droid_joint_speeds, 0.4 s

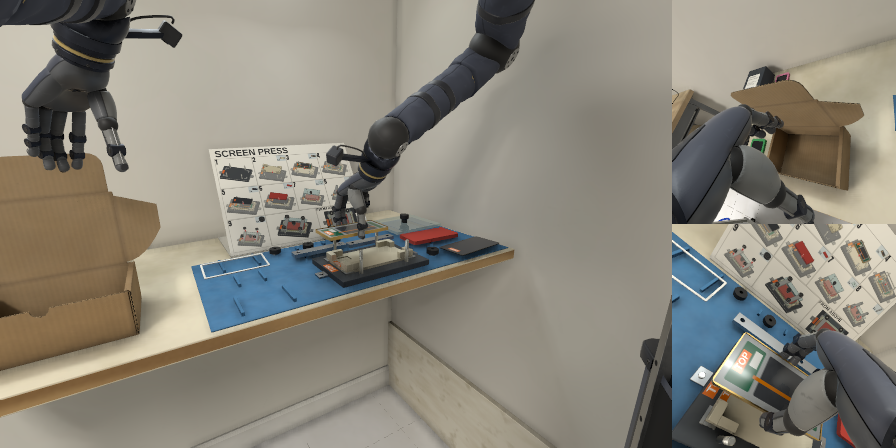R joints 12 61 -68 111 -5 -69 111, 365 -341 94, 2 -2 -100, 82 -57 3, 67, tips 15 6 125, 24 87 125, 6 87 125, -11 43 56, -22 42 51. L joints 42 12 -52 89 11 -83 50, 595 30 267, 0 0 -100, -100 0 0, 96, tips 15 12 123, 21 -106 124, 4 -106 125, -13 -107 122, -28 -104 102. Torso joints 946. Camera 82 308 301, 43 -86 -27, -90 -44 -3

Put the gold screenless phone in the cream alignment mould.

[-0.21, -0.01, -0.03, -0.25, -0.25, 0.25, 0.25, 0.46, 0.000, 0.000, 0.000, 0.000, 0.000, 0.000, 0.000, 0.000, 0.000, 0.000, 0.000, 0.000, 0.000, 0.000, 0.000, 0.00, 0.00, 0.00, 0.00, 0.00, 0.00, 0.00, 0.00, 0.000, 0.000, 0.000, 0.000, 0.000, 0.000, 0.000, 0.000, 0.000, 0.000, 0.000, 0.000, 0.000, 0.000, 0.000, 0.000]
